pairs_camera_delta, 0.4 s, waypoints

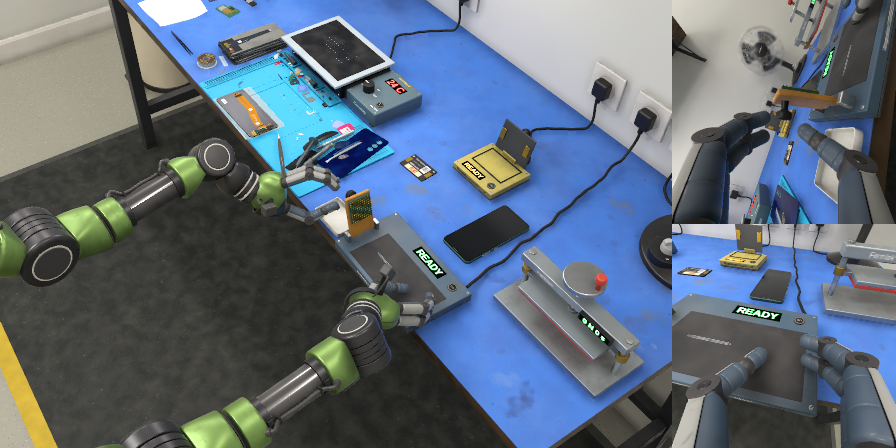R 138 128 1380, 67 -11 74, 71 41 -58, 36, tips 0 -27 145, 12 26 147, -12 26 146. L -9 -55 1476, 100 1 1, -1 87 50, 29, tips 0 24 145, 12 -23 146, -12 -23 146. Camera 1148, 0 -67 -74

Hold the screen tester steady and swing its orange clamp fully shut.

R: position x=+0 y=+3 z=+2 rotation rx=-0.1 ry=-0.2 rz=+0.1 grip=+1 thumb thumb_x=+0 thumb_y=+0 thumb_z=+0 index index_x=+0 index_y=+1 index_z=+0 middle middle_x=+0 middle_y=+0 middle_z=+0 | L: position x=+23 y=+1 z=+0 rotation rx=+0.0 ry=-0.4 rz=-0.3 grip=+1 thumb thumb_x=+0 thumb_y=+0 thumb_z=+0 index index_x=+0 index_y=-1 index_z=+0 middle middle_x=+0 middle_y=-1 middle_z=+0
